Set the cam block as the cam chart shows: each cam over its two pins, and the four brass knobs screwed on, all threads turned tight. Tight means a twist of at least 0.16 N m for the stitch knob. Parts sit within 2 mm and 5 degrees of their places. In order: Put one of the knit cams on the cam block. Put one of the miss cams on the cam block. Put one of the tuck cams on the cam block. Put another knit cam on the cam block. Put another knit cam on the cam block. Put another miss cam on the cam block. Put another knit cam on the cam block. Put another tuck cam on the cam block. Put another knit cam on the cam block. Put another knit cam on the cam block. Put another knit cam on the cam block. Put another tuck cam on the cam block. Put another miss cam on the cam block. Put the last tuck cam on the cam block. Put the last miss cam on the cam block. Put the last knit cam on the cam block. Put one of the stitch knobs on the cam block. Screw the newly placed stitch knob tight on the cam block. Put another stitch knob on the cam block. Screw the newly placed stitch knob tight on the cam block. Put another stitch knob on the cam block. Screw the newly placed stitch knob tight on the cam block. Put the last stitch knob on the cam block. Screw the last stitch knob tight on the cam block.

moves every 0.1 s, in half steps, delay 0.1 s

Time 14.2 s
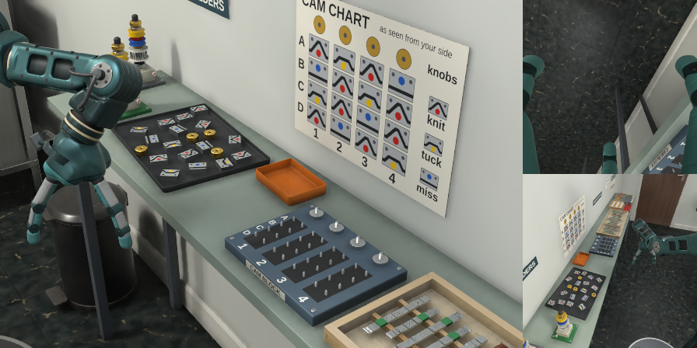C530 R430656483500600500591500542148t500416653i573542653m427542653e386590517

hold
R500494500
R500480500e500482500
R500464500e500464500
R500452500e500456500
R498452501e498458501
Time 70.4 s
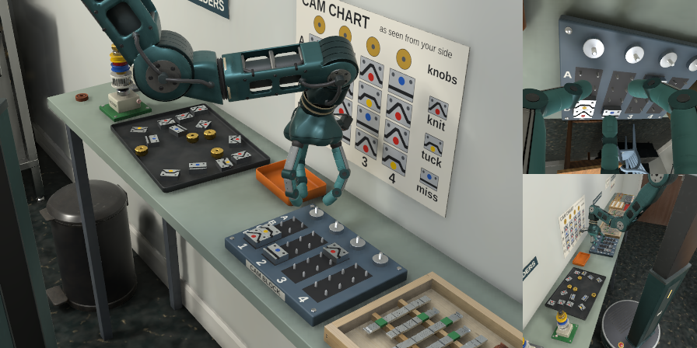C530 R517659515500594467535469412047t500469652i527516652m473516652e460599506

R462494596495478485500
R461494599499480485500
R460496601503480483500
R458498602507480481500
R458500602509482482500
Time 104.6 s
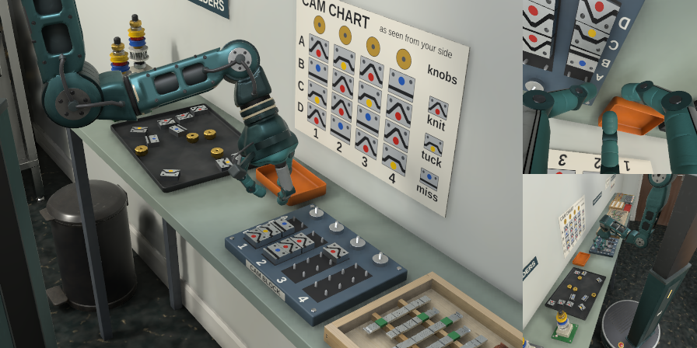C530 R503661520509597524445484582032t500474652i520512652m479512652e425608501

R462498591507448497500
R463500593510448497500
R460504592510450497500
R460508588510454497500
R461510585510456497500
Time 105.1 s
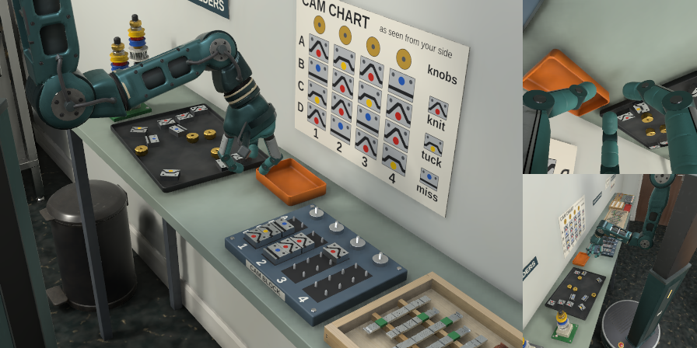C530 R492661545498595532414482548035t500474653i522513653m478513653e422608499

R463512580510460497500
R466516572510464497500
R470520563509470500500
R472522553507476501500
R474524543507480501500
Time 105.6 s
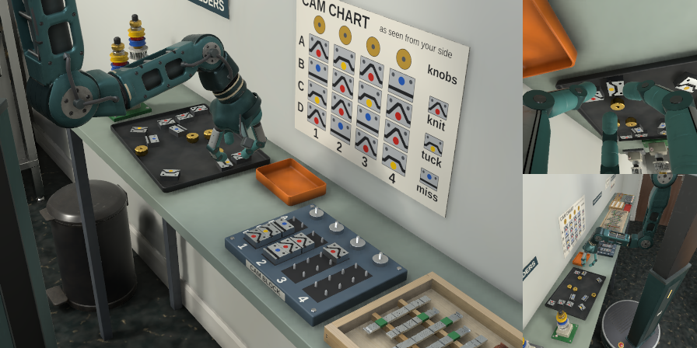C530 R483666563489592537403481518035t500474653i522513653m478513653e424608501

R481522534506484504500
R486518527506488504500
R491512518
hold
R500502500500500500500
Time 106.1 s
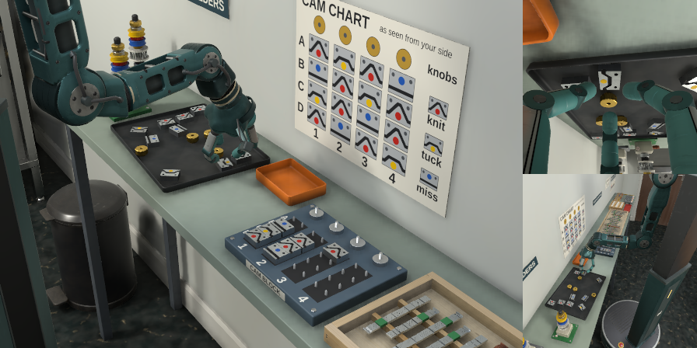C530 R479670570484591539403479508035t500474653i522513653m478513653e425608502

hold
R499500498
hold
R500502500
R500514500500498500500
R500526500
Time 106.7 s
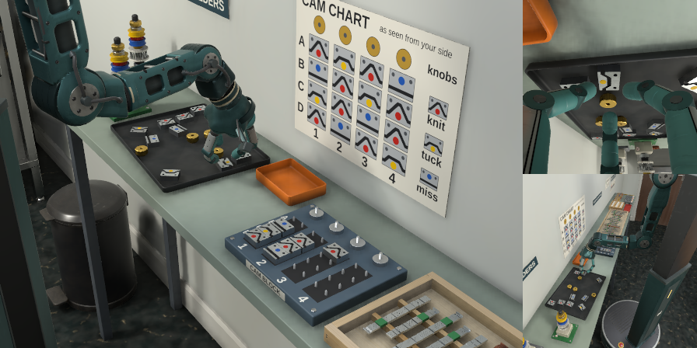C530 R479671570483591539403479508035t500474653i522513653m478513653e425608502

R500526500
R502518499
R500510500
hold
hold
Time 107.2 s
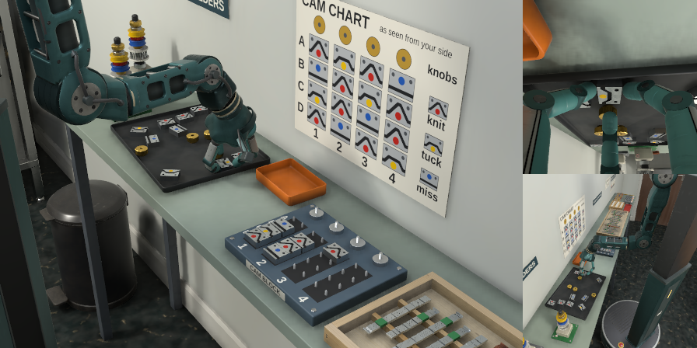C530 R479675570483591539402479507035t500474653i522513653m478513653e426608502

R500502500t500506500i496497500m505497500
R500504500
R500504500498500501500t500502499i498499499m502499499
Rt500506497i492495496m507496496
Rt500507497i490494495m508495496
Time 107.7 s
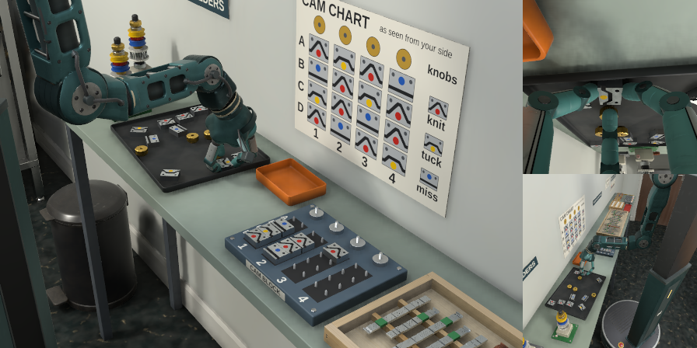C530 R480676570483591539402479507028t500477652i520511652m482510651e426608503

R498500501t500511495i486492493m512493494
R497492499t500514494i482490491m512493493
R500482500t500512495i485491492m507496496
R501468502t500507497i491495496m497502502
R500462500t500505498i494496497m492505505
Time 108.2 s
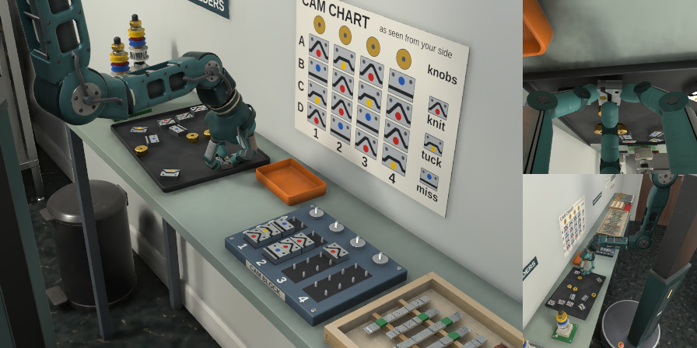C530 R479671570483591538403479507018t500478652i518511652m493504646e425608502

R500474500i493496497m493504504
Rt500507497i491495496m498501501
Rt500509496i488493494m503498498
R500498500t500511496i486492494m506497497
Rt500512495i484491492m507496496
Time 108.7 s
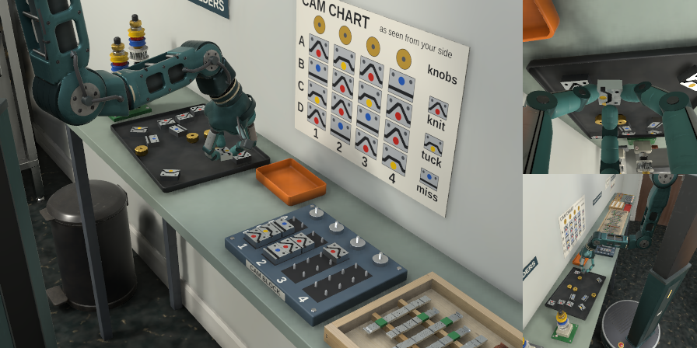C530 R479669570483591538403479507019t500478652i518511652m491505647e425608502

R501498497t500514494i483490491m506496496
R506492490501508502500t500513494i484490491m503498498
R511484481502518504500t500512495i485491492m500500501
R517478472501530506500i486492493m498501502
R524474462501538506500t500511496m497501502
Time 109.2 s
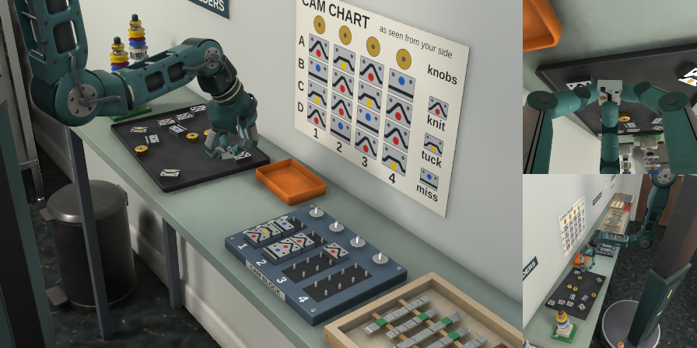C530 R482665565487590542406476523016t500478652i518511652m495503646e424608501

R529470450502548508500t500510496i487492494
R533472440501556511500t500509496i488493494m498501501
R536476432501564511500i489493495m498501501
R541480423500570509500t500508496i490494495m497501501
R543484413499576507500
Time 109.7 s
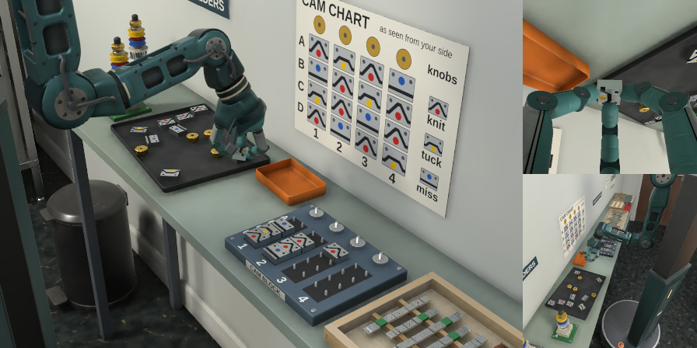C530 R491659549502589546430468565018t500478652i518511652m493504647e422608499

R546486407499582507500t500509497i489493495
R547490400498586505500t500511496i487492494m502499499
R547494395498588505500t500512495i485491492m504498498
R547496393496590502500i486491493
R547500393496590500500t500511495i487491493m501499499
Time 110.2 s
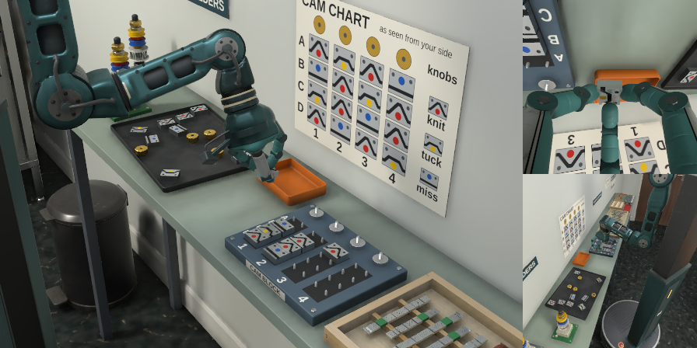C530 R505657519533590529507467594016t500478652i518511652m495503646e424608500

R544502393495588498500t500510496i488492494m499501501
R544504393494586496500t500509496i488492494m498501501
R539506392492582497500i489493494m498501501
R537508396492576497500i489493495m498501501
R531512403492570497500i489493495
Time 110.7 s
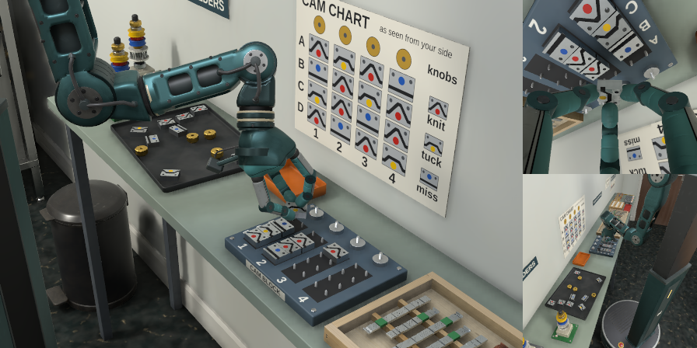C530 R515658492545589497565470570018t500478652i518511652m493504647e435607501

R528516409490566498500i489492494
R522520416491560500500i488492494m501500500
R517522423492554502500
R512522437495544503500
R508522447495538504500
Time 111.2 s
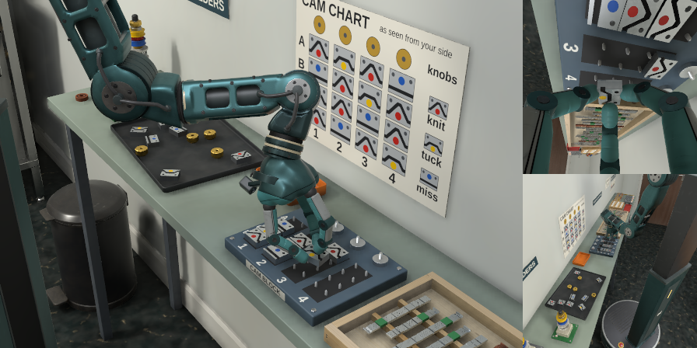C530 R521664468534588467593474526018t500478652i518511652m493504647e451603498

R504520458498530505500
R501514471500522504500i489492494m499500500
R499508485500512504500
Ri489492494
R498500501500500500500i489492494
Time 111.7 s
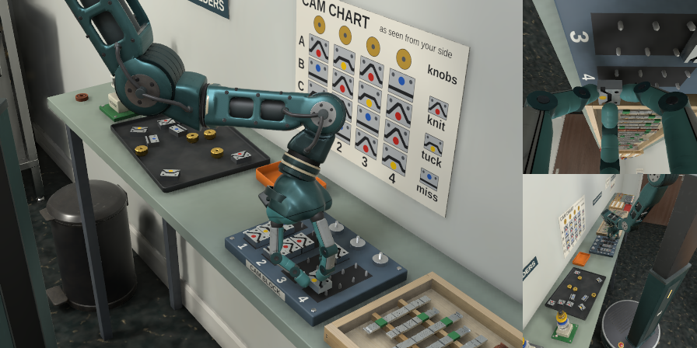C530 R521667463525589462597478513018t500478652i518511652m492504647e458600495

Ri489492494
Rt500510496i488492494m501500500
R502504504497498499500i488492494
R500510504i488492494
R500514504i488492494
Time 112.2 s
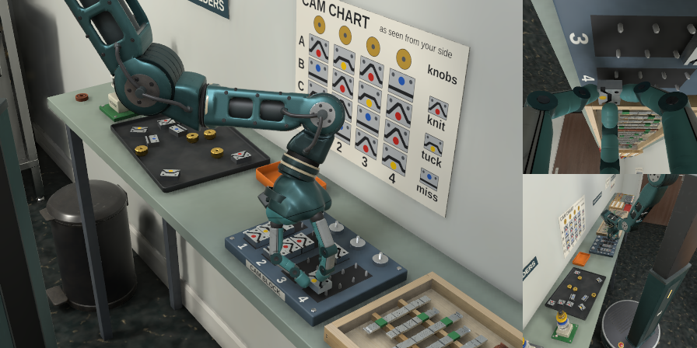C530 R521668463527588462596477514018t500478652i518511652m493504647e458600496

R499514503499500498500t500509496i489492494
R500512500i489492494m499500500
R500512500i490492495
Ri490492494
Rt500510496i489492494
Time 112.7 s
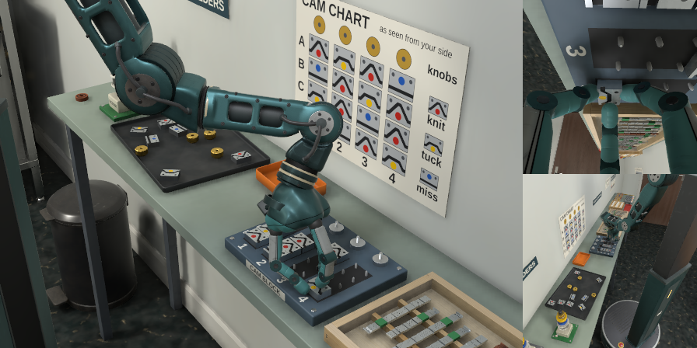C530 R521671463527588461596477514018t500478652i518511652m492504647e458600496

Ri488491494m501499499
Rt500511496i488491494m502499499
Rt500508497i490493495m501499499
Rt500503499i497498498m499500500
R500498500t500499500i501500500m498501501
Rt500499500m497501501
Rt500498500i501501500m497502501
Rt500498500i502501500m497502501
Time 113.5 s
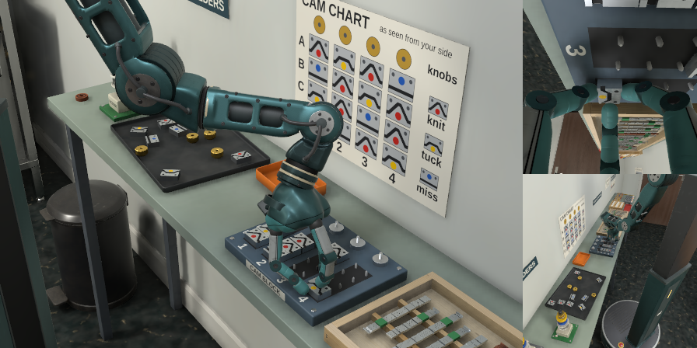C530 R521671463527588461596477515021t500476652i520512652m492505647e458600496

Rt500494500i505503500m492505502
Rt500491500i507504500m487508504
R500498500t500490500m486508504
R500494500t500491500m489506503
R500490500t500494500i504502501
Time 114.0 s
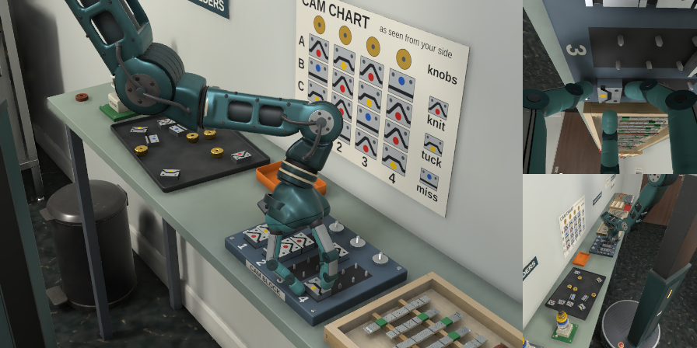C530 R521670463527588461596477515042t500467652i525515652m478513651e458600496

R501482502t500501500i503502501m496502501
R502474504500498500500t500504500i501501500
R506472513497492499500t500505500
R512476525494482496500i499500500
R516480543492474497500
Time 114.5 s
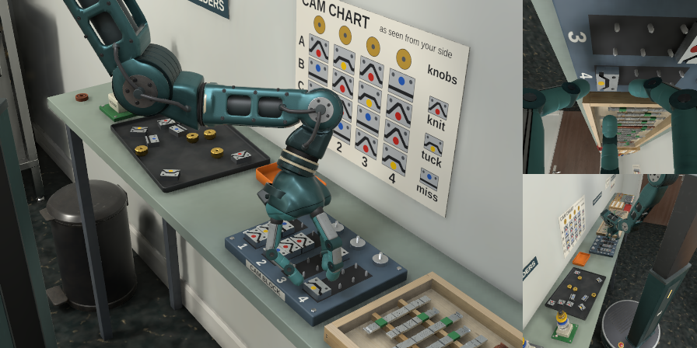C530 R522665465529587461595476519048t500468652i528516652m473516652e456601497

R520484559491468500500
R518488574491462504500
R514492584491456509500
R508494596490452511500
R504496605488448512500
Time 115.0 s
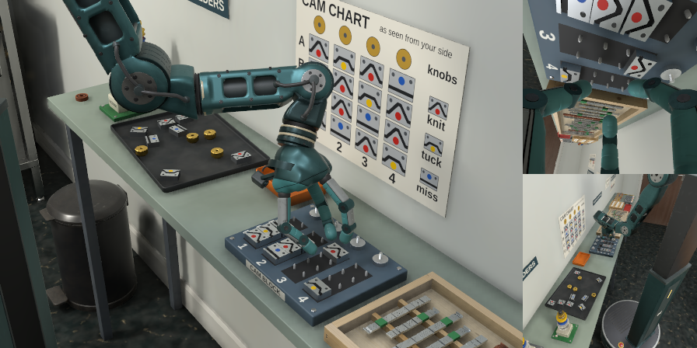C530 R526661487539586467581484556047t500468652i528516653m473516652e453602505

R496498613487446515500
R490500618488444517500
R484500623488442517500
R477500624486442518500
R469500626487442519500
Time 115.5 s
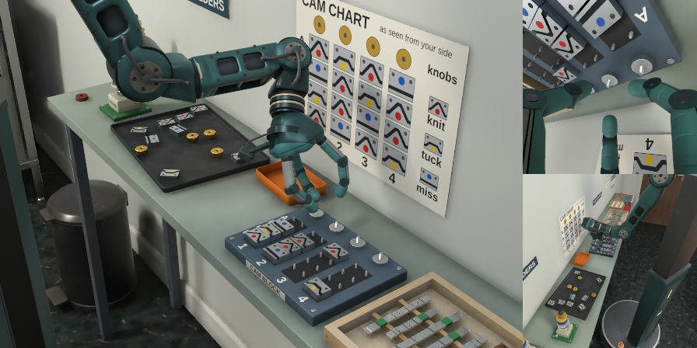C530 R524661516541588477548501588047t500468652i528516653m473516652e450602515

R463500622488444521500
R455502619489446523500
R451502615489448523500
R446502606491452522500
R445504599491458522500
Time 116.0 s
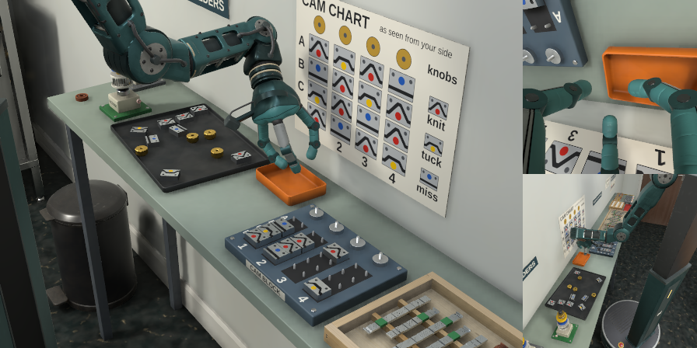C530 R511661551531594485493518598047t500468652i528516653m473516652e448599528

R444506587492464524500
R444510578492468524500
R448516563494472520500
R453522551496474520500
R458526538497480517500
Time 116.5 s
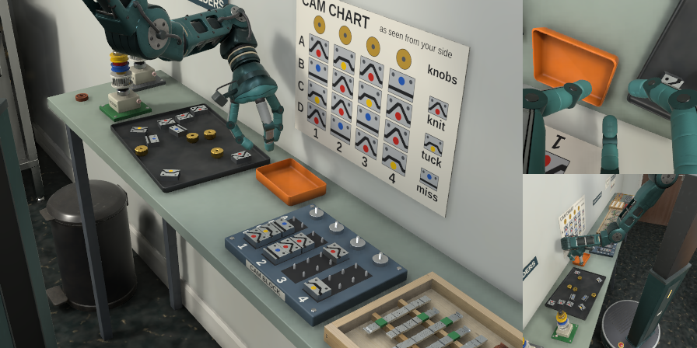C530 R496665570516598485461520590047t500468652i528516653m473516652e447594540

R465526530498484514500
R474524519499488512500
R481520511499490507500
R489512505
R496504502501498502500
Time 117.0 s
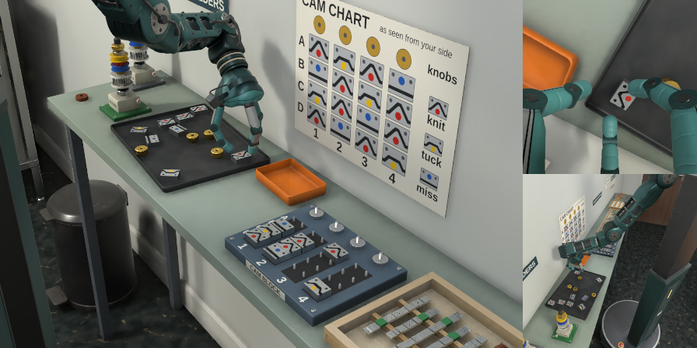C530 R489671575509598484450518585047t500468652i528516653m473516652e447591545

hold
hold
R502514499
R502528499
R502526499
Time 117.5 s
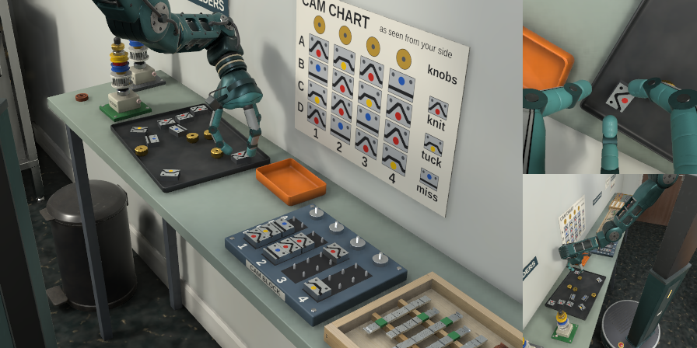C530 R490674575509598485450518585047t500468652i528516653m473516652e448589547

R502518499
R501510502
hold
R500500500502500499500
hold
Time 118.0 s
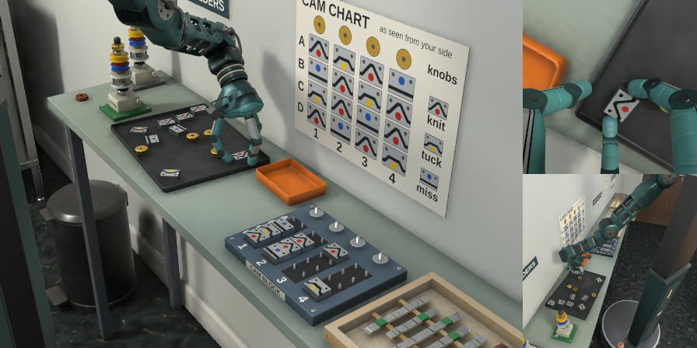C530 R490676575509599485450517585047t500468652i527516652m473516652e449587549

hold
Rt500502500i498499500m502499500
R500502500t500504500i496497500m504498500
hold
Rt500504500i496498500m503498500
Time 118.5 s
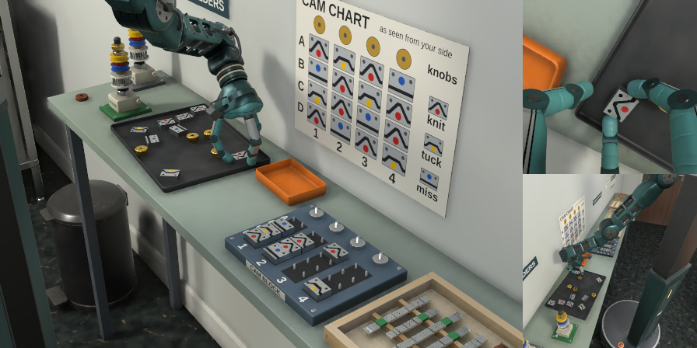C530 R489676575509599485450517585042t500472652i526515653m475514652e449587549

Rt500502499i494497498m505497498
Rt500506497i489494495m510494495
R503494501t500509496i484491493m514492493
R503482501
R500468500i486492494
R499462498t500501500
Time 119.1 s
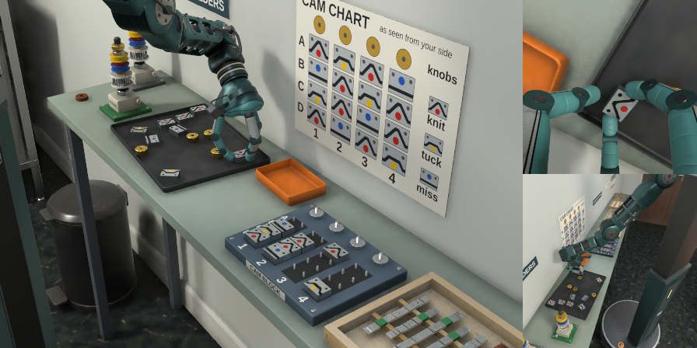C530 R490673575509599485450517585032t500482648i524514652m477513651e448590546

R499474498
R499490498
hold
hold
R514492498514522491500
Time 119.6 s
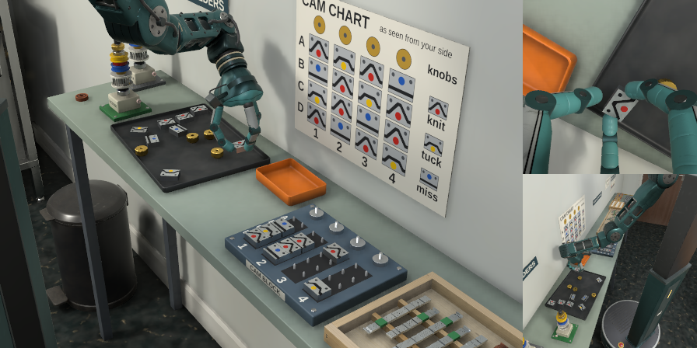C530 R490670575509599485450517585032t500481648i524514652m477513651e447592544

R529482491528546480500
R541478478541564474500m512493495
R549476468550574470500
R554476456552580470500
R558476446551584473500t500499500
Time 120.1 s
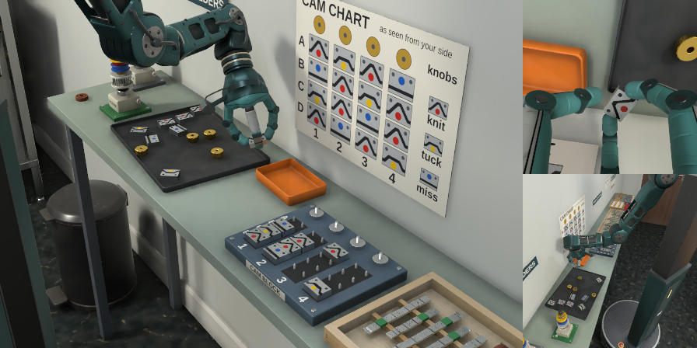C530 R501664569531594511507486599032t500482648i524514652m477513651e445600528

R557480435548590479500i487492495
R552484424544592486500
R547488413540594492500t500501500i486492494m513493495
R545492405538596495500t500501500
R542494398533600500500
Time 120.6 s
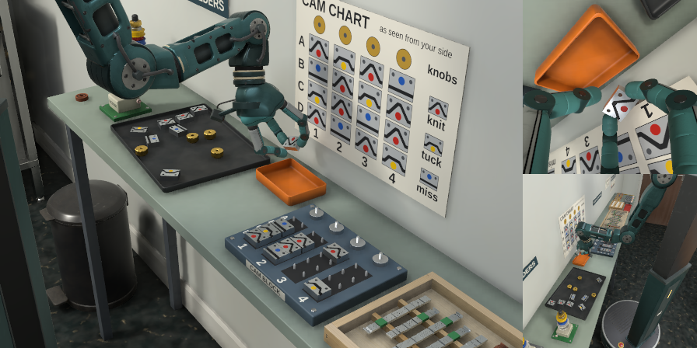C530 R516660548553584509571450549032t500481648i524514652m477513651e443604514

R538496393530600503500
R534500391529600506500i487492494
R531502390529598504500t500499500i487493495m512493495
R525500404524584504500
R513500447512546503500
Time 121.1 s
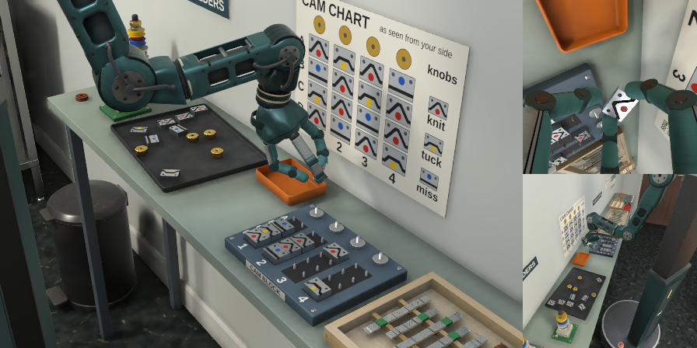C530 R524660521548587487581450469032t500481648i524514652m477513652e447604505

hold
R499500503499500498500t500501500i486492494m513493494
hold
hold
hold
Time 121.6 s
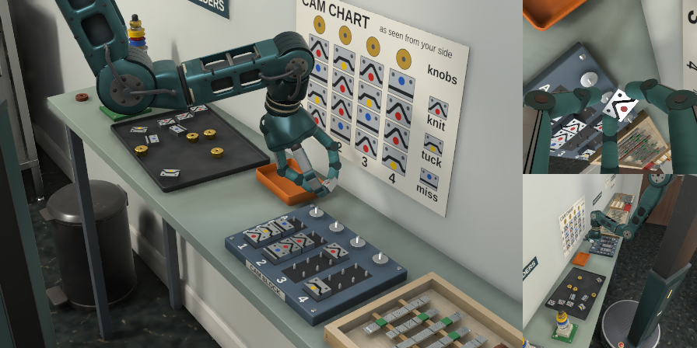C530 R525660517546587484576452457032t500482648i524514652m477513651e447604505

Ri487492494 B500500500
R500500496500504500500t500499500i487493495m512493495
R503500483504516500500
R506500471509530500500
R509500454513544500500
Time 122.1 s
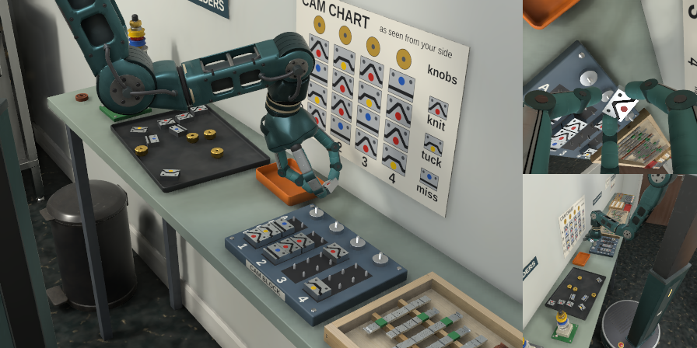C530 R525660514544588482571453447033t500481648i524514652m477513651e447604504

R510500442515556499500t500501500i486492494m513493494
R512500432520566499500
R511500426522574500500
R511502421527580500500
R511504421529584501500
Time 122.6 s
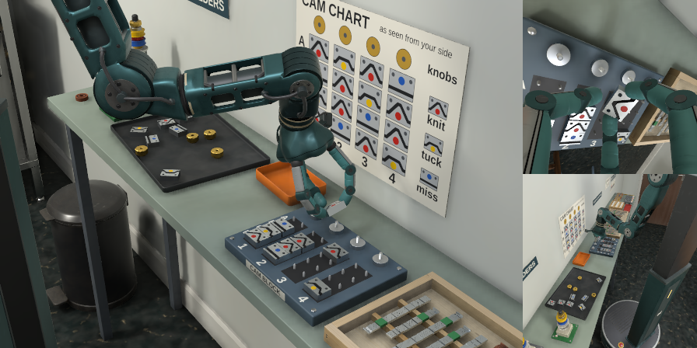C530 R527660498531592476531466411032t500482648i524514652m477513651e449604498

R509506422531586501500t500499500i487492494m512493495
R508510423534586501500i487493495
R504514429537584502500
R502516435537580502500
R500518445534572501500t500501500i486492494
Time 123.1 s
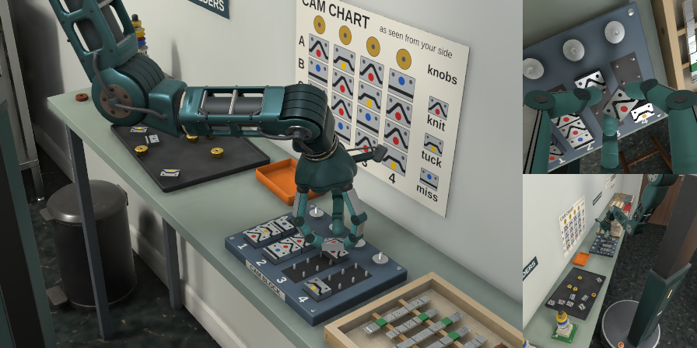C530 R529663478514598489456496410033t500481648i524514652m477513651e451603489

R498518454531564501500m513493494
R499516465527552500500
R497512475520538499500
R498506487511520499500t500499500i487492494m512493495
hold
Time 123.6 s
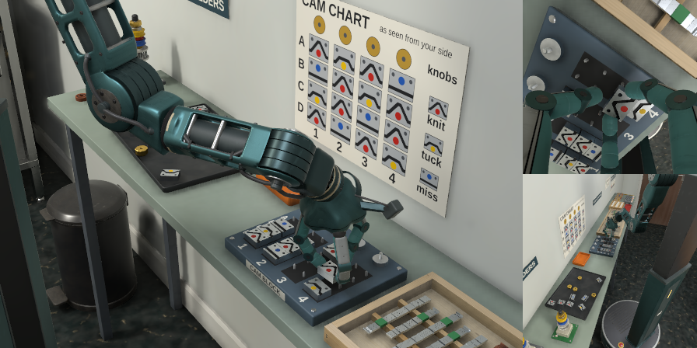C530 R528667468512599508419515443032t500482648i524514652m477513651e450602485

R500500500i487493495
R500500500
R500502500t500501500i486492494m513493494
R501508502
R504514503497498499500
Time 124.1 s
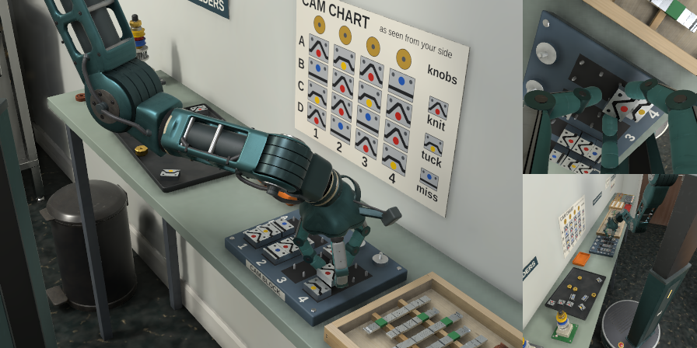C530 R528669468512599509419515443032t500481648i524514652m477513651e450602485

R503516501
R500514500t500499500i487492494m512493495
R500512500
R500510500i487493495
hold
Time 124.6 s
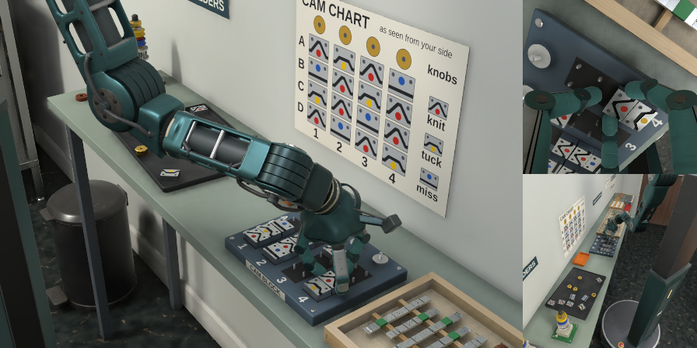C530 R529672469512599508419515443033t500481648i524514652m477513651e451602485

Rt500501500i486492494
Rm513493494
hold
Rm513493495
R500500500t500495502i492495497m507496497
Rt500488503i500500499m498501500
Rt500484504i506503501m493504501
Ri506504501m493504501
